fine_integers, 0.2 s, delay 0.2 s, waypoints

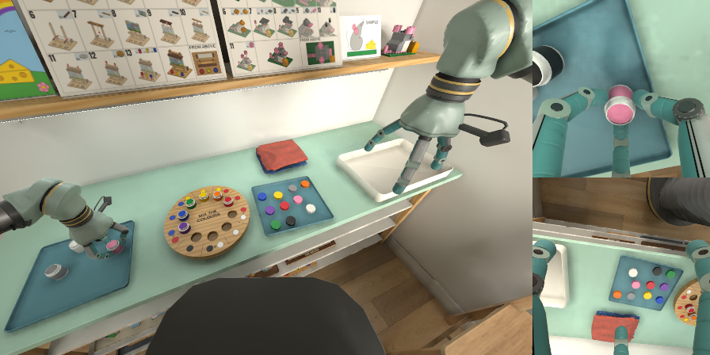R 423 -305 1114, 0 0 -100, 0 100 0, 142, tips 0 -82 147, 71 41 147, -71 41 147. L 389 485 815, 0 0 -100, 53 -85 0, 31, tips 0 22 147, 21 -12 147, -21 -12 147. Base. Camera 107 0 1380, 72 -1 -69, -1 -100 0
42285,-30507,111413,1,-31395,-10,14210,0,-8182,14668,7070,4081,14674,-7069,4079,14675,38860,48515,81498,30192,8650,9,3135,0,2235,14673,2122,-1234,14723,-2075,-1230,14690,0,0,0

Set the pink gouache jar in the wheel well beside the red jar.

42308,-30534,111397,3,-31406,-19,14210,0,-8180,14669,7067,4080,14675,-7068,4079,14675,38855,48015,82498,30198,8650,11,1384,0,1046,14171,583,-316,13928,-457,-215,13889,-19,1,0
